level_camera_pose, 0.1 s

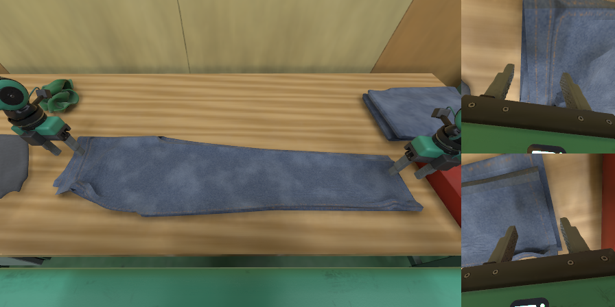R 492 480 306, -8 100 0, 99 8 -9, 65. L -494 481 383, 9 100 -1, 99 -9 -8, 70. Base. Head 0 52. Camera 1336, 0 79 61, 100 0 0
R623620326492600500599508491065 L377620346509600499599491492070 B500500500 E500500

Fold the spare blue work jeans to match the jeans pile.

R623625326492600500600508499065 L376625346509600499600491500070
